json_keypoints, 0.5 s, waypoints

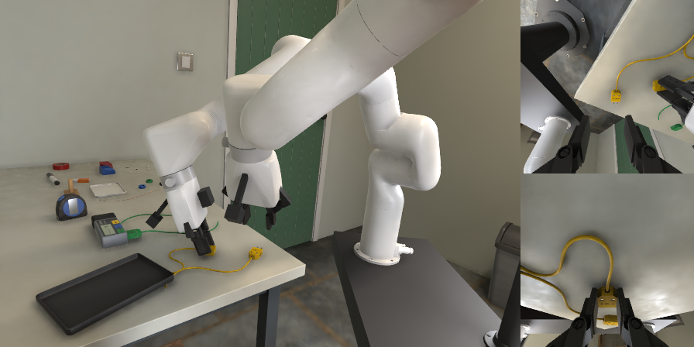R 517 -136 32, -36 -1 -93, 2 -100 0, 24. L 390 -80 133, -9 -35 -93, 96 -27 0, 46. Camera 346 529 382, 7 -96 -26, -99 -9 6
{"right": {"points": [561.1, -134.9, 143.9, 517.0, -113.9, 32.1, 517.7, -158.1, 32.3]}, "left": {"points": [401.5, -37.6, 244.4, 421.9, -88.4, 132.7, 358.4, -70.8, 132.5]}}

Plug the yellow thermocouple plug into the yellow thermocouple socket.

{"right": {"points": [572.9, -167.2, 213.3, 541.5, -142.7, 99.6, 533.3, -161.2, 99.7]}, "left": {"points": [408.2, -77.7, 210.8, 428.4, -128.5, 99.0, 364.9, -110.8, 98.9]}}
